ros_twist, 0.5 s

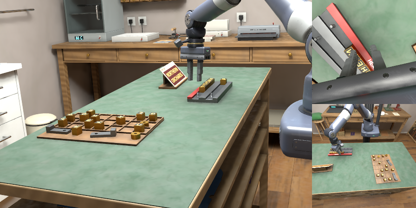R 568 -311 927, 2 9 -100, 98 -21 0, 30. Base. Camera 13 1096 1243, 45 -86 -26, -89 -45 -6

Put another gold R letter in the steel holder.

twist: {linear: {x: 0.149, y: 0.258, z: 0.000}, angular: {x: 0.19, y: -0.07, z: -0.58}}
gripper: {position: 0.030}
cmd_vel: {linear: {x: 0.000, y: 0.000}, angular: {z: 0.000}}
